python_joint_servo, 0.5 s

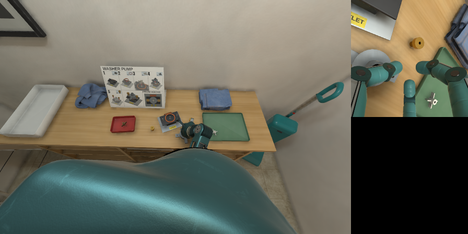R joints -2 -3 110 36 -95 49, 460 90 93, 61 10 -79, 53 -80 30, 25, tips 0 -21 152, 17 10 152, -18 10 152. Torso joints 782. Base. Camera 90 28 840, 46 21 -87, 41 -91 0
arm.servo_j([-0.036, -0.053, 1.918, 0.631, -1.660, 0.849])
arm.gripper.move(0.025)
arm.move_thumb(0.000, -0.021, 0.152)
arm.move_index(0.017, 0.010, 0.152)
arm.move_middle(-0.018, 0.010, 0.152)
torso.move(0.782)
base.move(0.000, 0.000, 0.000)

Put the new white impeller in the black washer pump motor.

arm.servo_j([0.291, 0.066, 1.722, 0.645, -1.732, 0.657])
arm.move_thumb(0.000, -0.022, 0.153)
arm.move_middle(-0.019, 0.011, 0.152)
